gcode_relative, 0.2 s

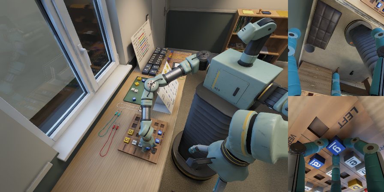R 557 -153 843, -2 -2 -100, 76 -66 0, 36, tips 0 -26 146, 22 13 147, -22 13 147. L 560 210 1352, 0 0 -100, 0 -100 0, 142, tips 0 82 147, 71 -41 147, -71 -41 147. Base. Camera 776 196 1820, -37 -58 -73, -81 59 -6

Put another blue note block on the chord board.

T1 G91 G1 X0.1 Y0.1 Z3.9 A0.0 B0.0 C0.0 S42.2
T1 M100 (thumb) 0.0 -0.5 -0.2
T1 M100 (index) 1.4 1.2 0.2
T1 M100 (middle) -1.5 0.3 0.1
